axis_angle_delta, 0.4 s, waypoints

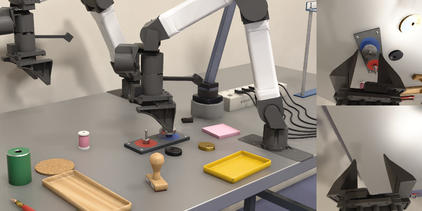R 399 -295 117, -3 -1 -100, 3 100 -1, 75. L 245 87 44, 0 -1 -100, 43 90 -1, 57. Camera 1139 1058 501, -63 -72 -29, -75 66 2

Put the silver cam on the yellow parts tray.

left position: 0.0 0.0 -0.5
